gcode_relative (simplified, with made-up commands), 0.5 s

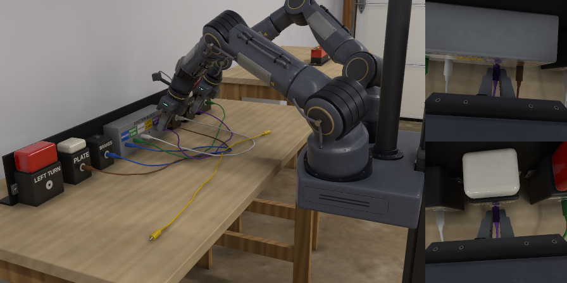R 674 -305 49, 51 0 -86, -1 -100 0, 12. L 675 -65 50, 49 0 -87, 0 -100 0, 12. Base. Camera -153 1259 530, 41 -85 -33, -90 -43 -2

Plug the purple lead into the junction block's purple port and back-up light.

T1 G91 G1 X1.6 Y0.3 Z0.2 A0.0 B0.0 C0.0 S0.3
T2 G91 G1 X0.8 Y-0.1 Z0.5 A0.0 B0.0 C0.0 S0.0
